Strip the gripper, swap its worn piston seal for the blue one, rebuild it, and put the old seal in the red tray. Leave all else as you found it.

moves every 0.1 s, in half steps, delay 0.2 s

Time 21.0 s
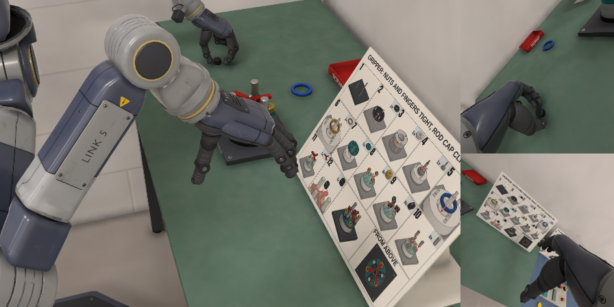C540 R503634406500600500596500528096t515488623i521606624m504606625r487607622l472604602e436635358 L489712608500600500400500505029t515475625i524431626m507432625r490459564l478460558e390645592

L497474500
L497456500r500501501l500501501
L499466498
L499486498
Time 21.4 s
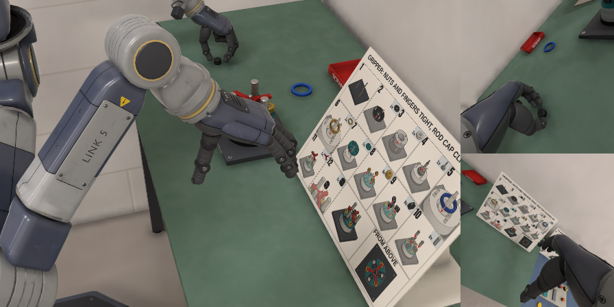C540 R503634406500600500596500528096t515488623i521606624m504606625r487607622l472604602e436635358 L489710608500600500400500505029t515475625i524431626m506432625r490459565l479460559e389644592

hold
hold
hold
hold
Lt500501500i500498500
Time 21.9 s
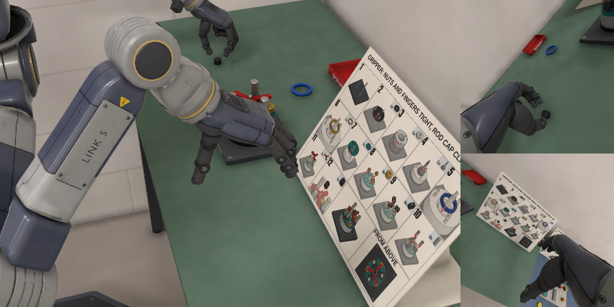C540 R503634406500600500596500528096t515488623i521606624m504606625r487607622l472604602e436635358 L489706608500600500400500505029t515475625i524431626m506432625r490460566l478461560e389642593

Lt499509501i498489502m500508494
Lt499522501i496476501m499519478
Lt500531499i493469498m500524460
Lt500529497i494474496m500516459
Lt501518497i495485497m501506475
